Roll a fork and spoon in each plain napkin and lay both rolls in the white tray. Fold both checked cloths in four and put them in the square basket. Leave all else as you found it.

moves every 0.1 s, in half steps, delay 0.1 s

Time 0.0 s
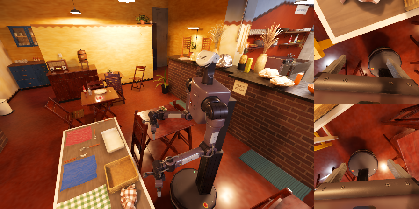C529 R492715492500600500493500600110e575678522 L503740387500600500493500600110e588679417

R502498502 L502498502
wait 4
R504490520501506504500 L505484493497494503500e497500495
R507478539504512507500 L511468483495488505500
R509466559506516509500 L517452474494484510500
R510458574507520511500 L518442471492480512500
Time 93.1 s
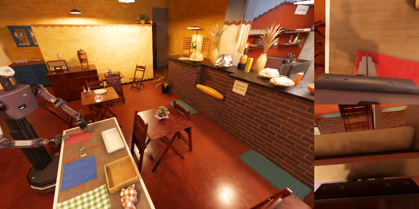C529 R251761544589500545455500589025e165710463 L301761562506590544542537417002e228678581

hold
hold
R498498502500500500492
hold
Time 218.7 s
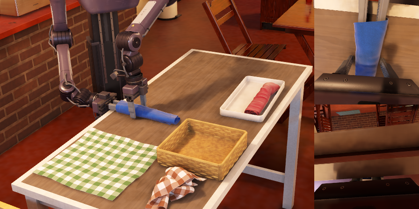C527 R453724682586499450550500586018e378680777 L464727675505600497550500587067e496623733

L501498503500500500497
hold
L501498503500500500496
hold
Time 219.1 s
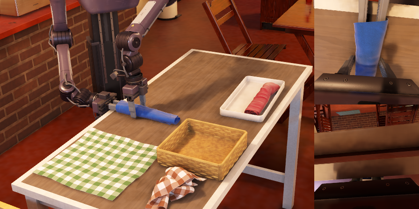C527 R453724682586499450550500586018e378680777 L464727675505600498550500587060e496623733

L501498503500500500496
hold
L501498503498500499497
hold
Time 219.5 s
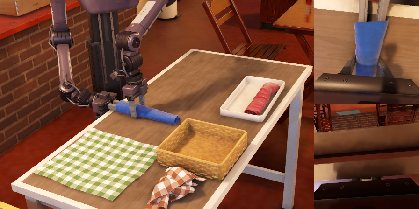C527 R453724682586499450550500586018e378680777 L464727675505600498550500587053e495623733

L503498503499500502496
hold
L500498504500500500496
hold
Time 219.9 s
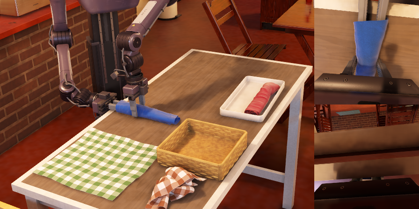C527 R453724682586499450550500586018e378680777 L465727675504600497550500587045e497623733

L499498502500500500497
L501498503
hold
hold
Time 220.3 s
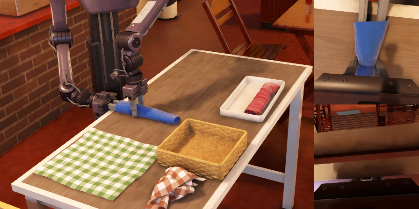C527 R453724682586499450550500586018e378680777 L464727675505600497550500587043e496623733

L501498503500500500496
hold
L500500504500500500496
hold
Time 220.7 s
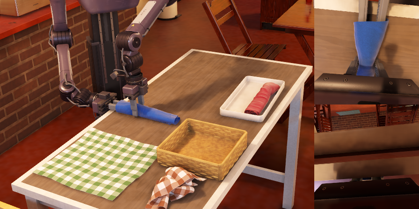C527 R453724682586499450550500586018e378680777 L464727675505600497550500587035e496623733

hold
L501498503
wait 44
L501498503500500500496
hold
hold
hold
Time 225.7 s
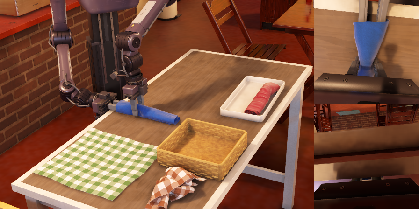C527 R453724682586499450550500586018e377680777 L464727675505600498550500587035e496623733

hold
L500498504500500500496
hold
L501500503500500500497
